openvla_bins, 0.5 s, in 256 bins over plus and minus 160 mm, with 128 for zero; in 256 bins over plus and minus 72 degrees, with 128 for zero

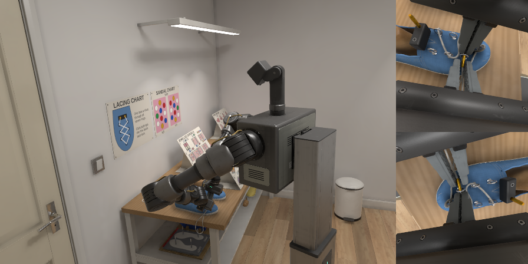R 60 394 1602, -20 94 28, -89 -29 34, 2. L 42 414 1574, 17 49 85, 89 29 -35, 10. Base. Camera 852, -7 -96 -25

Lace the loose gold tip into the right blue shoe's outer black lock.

132 123 132 145 136 122 1 124 118 109 150 136 119 29 128 128 128
